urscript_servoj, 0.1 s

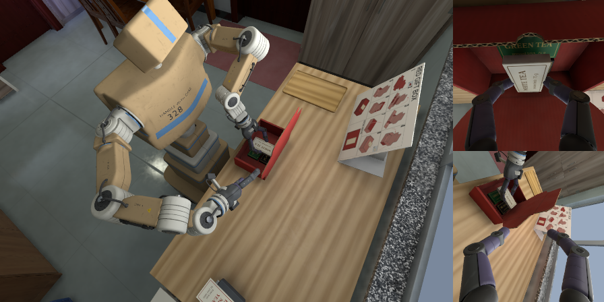R joints 105 41 -84 70 -59 48 84, 513 -157 286, 8 86 -50, 48 40 78, 66, tips 0 -41 146, 0 41 147. L joints 116 -6 -121 109 -67 -21 115, 450 73 73, 59 1 -81, -1 100 0, 49, tips 0 33 145, 0 -33 146. Torso joints 413. Base. Camera 646 -367 962, -32 33 -89, 83 55 -10
servoj([1.8257, 0.7172, -1.4685, 1.2195, -1.0212, 0.8458, 1.4615]) # right
rq_move(122) # right
set_thumb([0.000, -0.041, 0.146]) # right
set_index([0.000, 0.041, 0.147]) # right
servoj([2.0249, -0.1060, -2.1040, 1.9061, -1.1654, -0.3721, 2.0064]) # left
rq_move(156) # left
set_thumb([0.000, 0.033, 0.145]) # left
set_index([0.000, -0.033, 0.146]) # left
set_torso([0.413])
set_base([0.000, 0.000, 0.0000])

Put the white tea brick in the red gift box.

servoj([1.8285, 0.7175, -1.4677, 1.2200, -1.0227, 0.8470, 1.4626]) # right
set_thumb([0.000, -0.042, 0.146]) # right
servoj([1.9699, -0.1285, -2.1505, 1.8835, -1.1398, -0.4275, 2.0117]) # left
rq_move(186) # left
set_thumb([0.000, 0.003, 0.135]) # left
set_index([0.000, 0.010, 0.127]) # left
set_torso([0.412])
set_base([0.000, 0.000, 0.0001])
